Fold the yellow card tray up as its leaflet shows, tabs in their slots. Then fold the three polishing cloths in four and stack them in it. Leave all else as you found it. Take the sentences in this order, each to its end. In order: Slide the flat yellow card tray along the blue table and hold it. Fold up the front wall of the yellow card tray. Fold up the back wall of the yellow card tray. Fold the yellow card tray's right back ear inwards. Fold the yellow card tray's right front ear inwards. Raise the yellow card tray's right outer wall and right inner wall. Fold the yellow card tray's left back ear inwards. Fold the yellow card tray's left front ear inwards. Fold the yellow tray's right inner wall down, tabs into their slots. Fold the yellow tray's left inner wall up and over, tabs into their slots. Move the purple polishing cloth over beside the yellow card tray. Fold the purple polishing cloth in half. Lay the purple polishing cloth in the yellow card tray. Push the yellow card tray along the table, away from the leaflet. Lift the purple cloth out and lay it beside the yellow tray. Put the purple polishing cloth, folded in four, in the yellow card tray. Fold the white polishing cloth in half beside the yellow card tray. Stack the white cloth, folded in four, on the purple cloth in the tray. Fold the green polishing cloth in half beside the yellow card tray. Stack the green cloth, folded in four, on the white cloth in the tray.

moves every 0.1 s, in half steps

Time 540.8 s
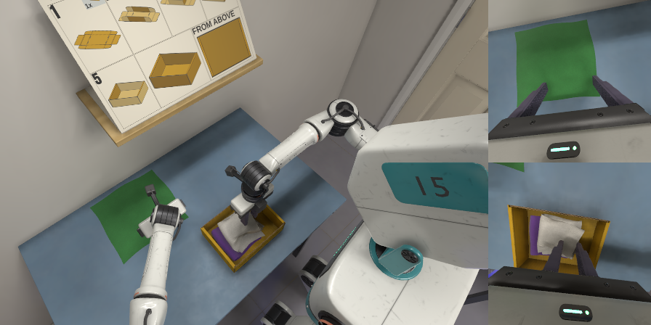C557 R508730344497600497575504566032e570657390 L433734345470588536576500565115e461657248

R522492521497500503500
R520486519497500503500
R514476514496500504500
R510468510494500506500
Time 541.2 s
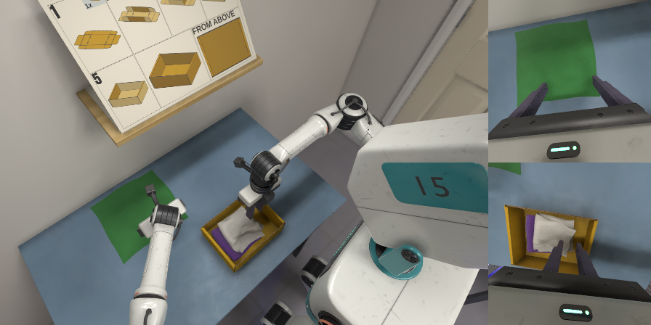C557 R512726347493600494575509566032e576656395 L433734345470588536576500565115e461657248

R504462510494500506503
R502462507494500506500
R499476504
hold
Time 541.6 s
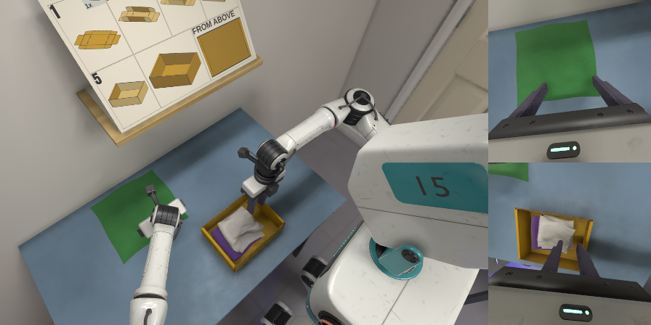C557 R512719349490599491574513565035e581653397 L433734345470588536576500565115e461657248

R500500500
hold
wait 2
R500498508500494503500
R500496520500486506500
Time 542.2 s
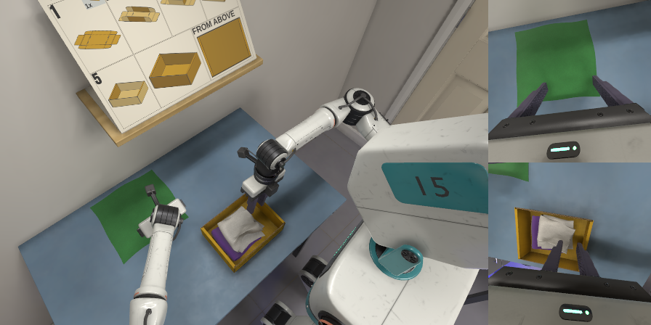C557 R512719349489599491573514567035e582654398 L433734345470588536576500565115e461657248

R500494525502480507500
R499494527503474508500
R498492528504468510500
R499492533504466510500
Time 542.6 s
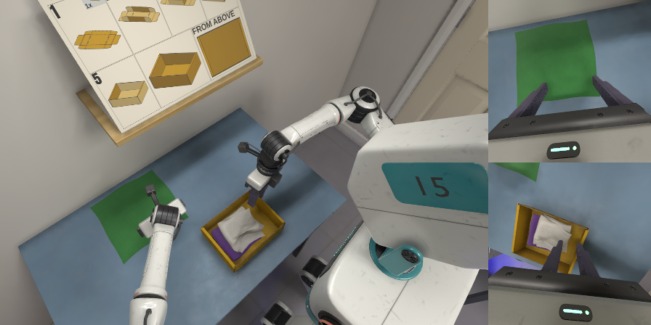C557 R512718355485598491558516580035e587655401 L433734345470588536576500565115e461657248

R498494534504466510500
R498496534504468510500
R498500534503468511500
R498504534503466511500e531506514
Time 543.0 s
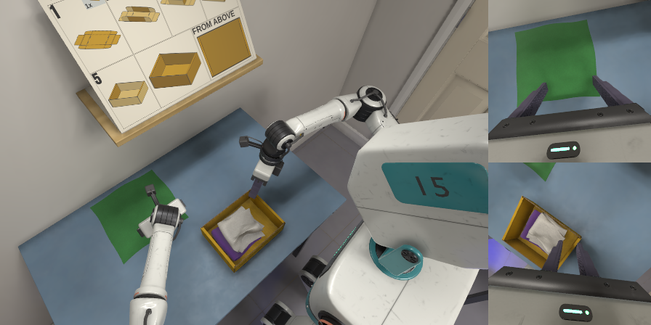C557 R512717363480597489534518592035e593657404 L433734345470588536576500565115e461657248

R496508535506466511500
R496508535506466511500
R496510535504466510500
R498512534503466511500
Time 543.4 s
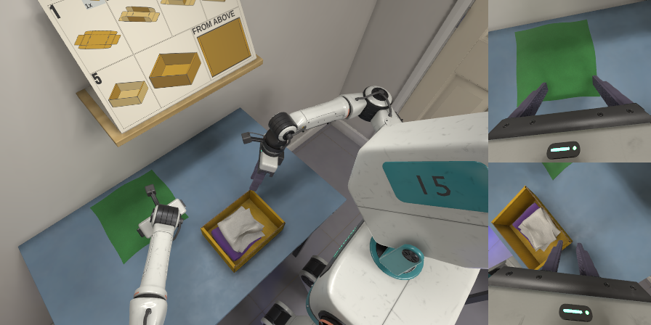C557 R511719371475596487507516598035e598659406 L433734345470588536576500565115e461657248

R496512533503466511500
R496510533504468510500
R496510533504468510500
R498512534504466513500
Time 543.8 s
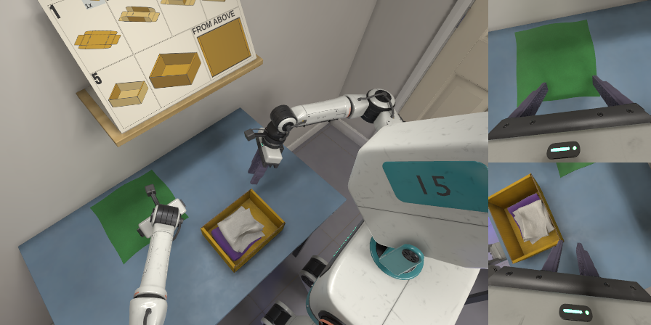C557 R511721378471594482481513597035e603663407 L433734345470588536576500565115e461657248

R498512534504466513500 L500504500
R496512533504466510500 L500510500500498500500
R498510531504466510500 L499516499
R499510530504466510500 L500520500
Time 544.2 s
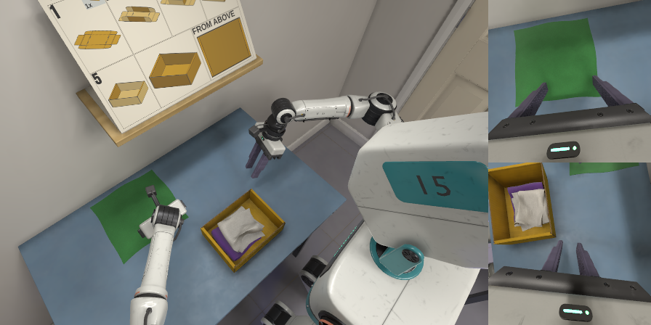C557 R510724385469592477456507589035e606667408 L433736345469588536576500565115e461658248

R498510528504470510500 L500520500
R498508526504474510500 L499520499
R499508521503478508500 L499516499
R499506518501484504500 L500510500
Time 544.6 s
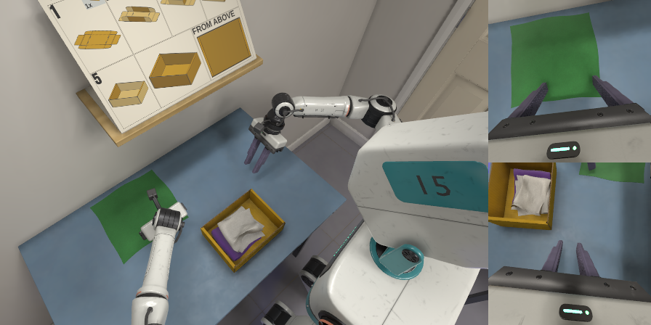C557 R510726391467591473438501578035e607669408 L433740345469588536576500565115e461660249

hold
hold
R500500500
hold
hold
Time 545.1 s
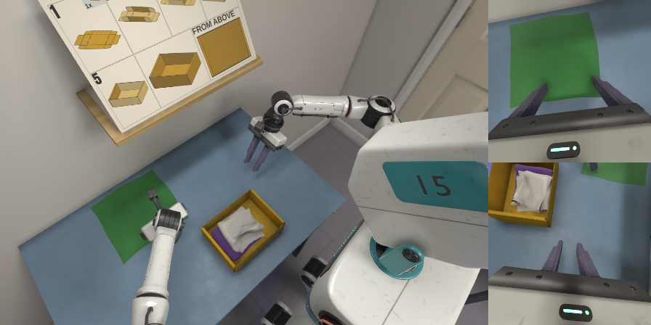C557 R510726392468591472435501576035e606670408 L433741345469588536576500565115e461660249

hold
L500502500
hold
L500502500
L500502500
L500504500
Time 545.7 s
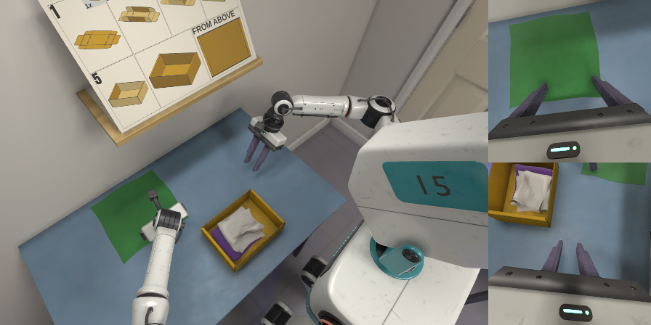C557 R510726392468591472435500576035e606669408 L433741345469588536576500565115e461660249

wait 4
L500504500
hold
hold
L504506501
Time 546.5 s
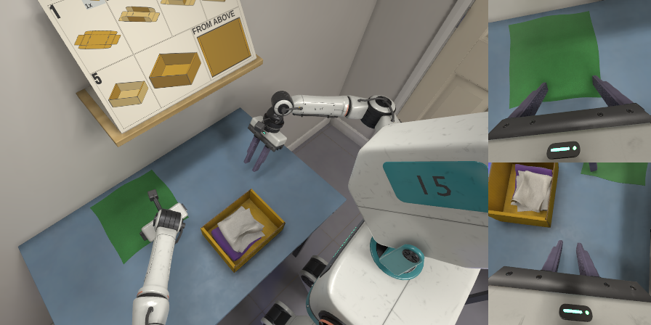C557 R510726392468591472435500576035e606669408 L433742345469588536576500565115e461660249

L510506504
L520506508
L528506511
L534506514
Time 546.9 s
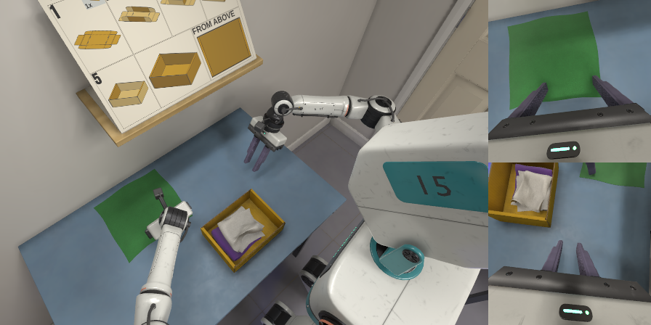C557 R510726392468591472435500576035e606669408 L437742347469588536576500565115e461660250

L537506516
L539506518
L540506519
L541506518
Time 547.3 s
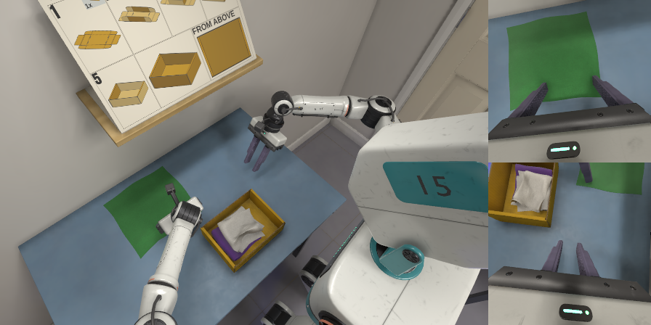C557 R510726392468591472435500576035e606670408 L445742351469588536576500565115e461660254

L540506516
L540508516
L541508518
L541508518
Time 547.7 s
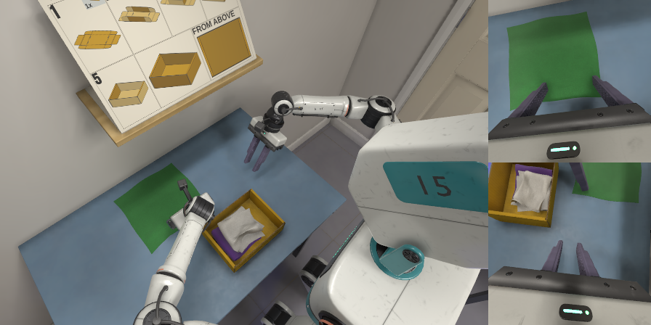C557 R510726392468591472435500576035e606669408 L453742354469588536576500565115e462660258

L540508516
L540508516
L541508518
L539508518
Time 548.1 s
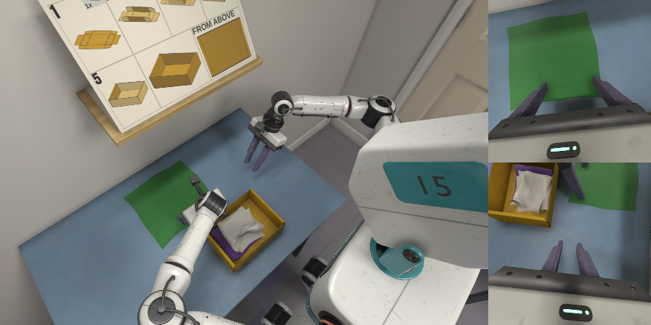C557 R510726392468591472435500576035e606669408 L461742358469588536576500565115e463661263

L536506515
L530508512
L523508508
L516508504
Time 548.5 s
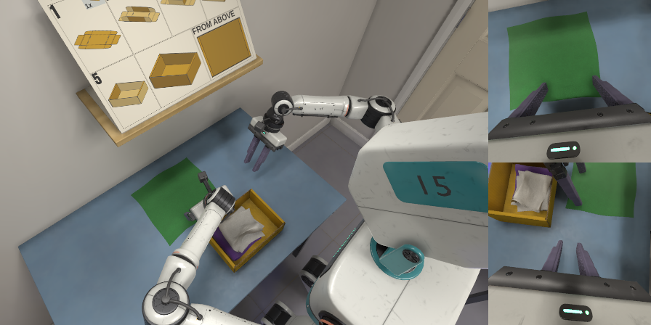C557 R510726392468591472435500576035e606669408 L467742360469588536576500565115e464661267

hold
hold
hold
L500494500499504499500
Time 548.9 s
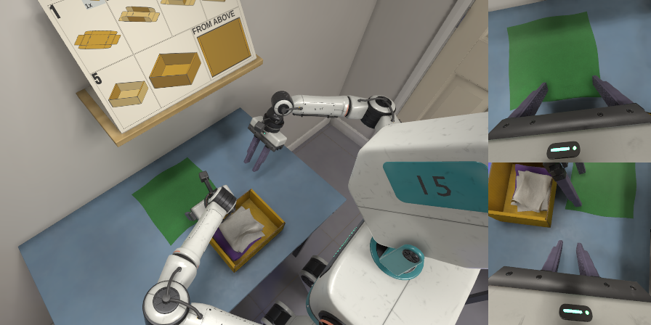C557 R510726392468591472435500576035e606669408 L467742360469588536576500565115e465661268

L499482499499506499492
L493472499500510500500
L490472496500516500500
L490478493500520500500
